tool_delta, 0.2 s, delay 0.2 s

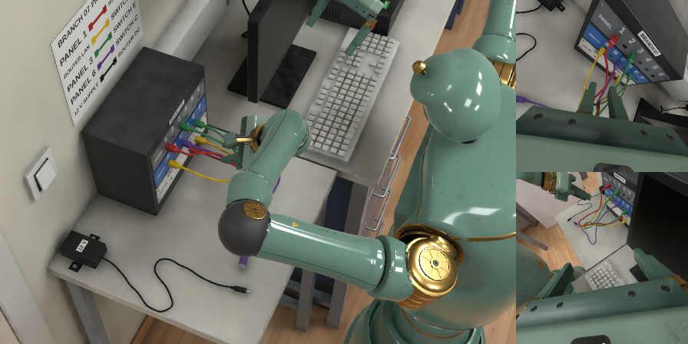R 172 1219 1260, -55 67 -50, -67 0 74, 110. L -51 1322 1011, -58 74 34, 10 -36 93, 22. Base. Camera 1526, 1 81 59, 100 -1 0

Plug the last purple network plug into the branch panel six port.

R500501500 L463450494530517458500 B500500500
